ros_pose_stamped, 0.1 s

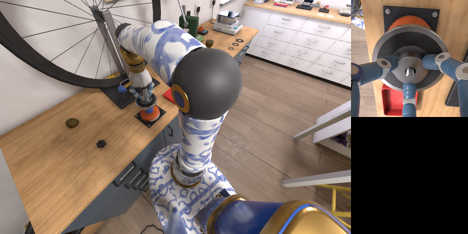R 408 5 144, 0 1 -100, 99 -17 0, 34, tips 0 -24 146, 23 13 146, -20 12 146. Base. Camera 0 110 554, 47 -32 -83, -57 -82 0
pose: {position: {x: 0.4078, y: 0.0046, z: 0.1441}, orientation: {x: -0.766, y: -0.643, z: -0.002, w: 0.003}}
gripper: {position: 0.0339}
thumb: {thumb_x: 0.0000, thumb_y: -0.0243, thumb_z: 0.1461}
index: {index_x: 0.0234, index_y: 0.0134, index_z: 0.1459}
middle: {middle_x: -0.0205, middle_y: 0.0117, middle_z: 0.1458}
base: {forward: 0.0000, left: 0.0000, turn_left: 0.000}

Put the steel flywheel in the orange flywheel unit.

pose: {position: {x: 0.4071, y: 0.0052, z: 0.1388}, orientation: {x: -0.766, y: -0.643, z: -0.003, w: 0.003}}
gripper: {position: 0.0194}
thumb: {thumb_x: 0.0000, thumb_y: 0.0074, thumb_z: 0.1282}
index: {index_x: -0.0121, index_y: -0.0106, index_z: 0.1189}
middle: {middle_x: 0.0153, middle_y: -0.0088, middle_z: 0.1182}
base: {forward: -0.0001, left: 0.0003, turn_left: 0.000}
